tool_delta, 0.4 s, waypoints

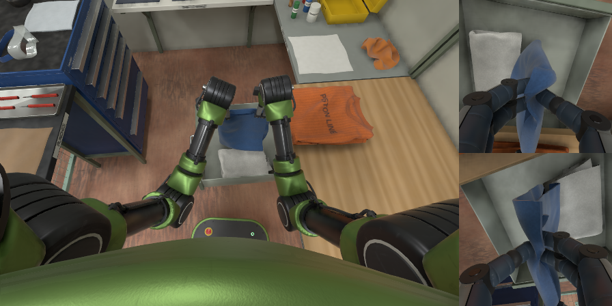R 118 660 472, -8 99 8, -11 7 -99, 1, tips 0 -8 142, 12 9 145, -12 10 145. L -21 661 462, 7 99 8, -15 -7 99, 1, tips 0 9 143, 12 -9 145, -12 -9 145. Base. Head 3 66. Camera 1590, 0 91 41, 100 0 0

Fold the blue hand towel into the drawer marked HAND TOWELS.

R495461533500500500499t500512494i500489495m500489495 L500539532500500500499t500487494i500511495m500510496 B500500500
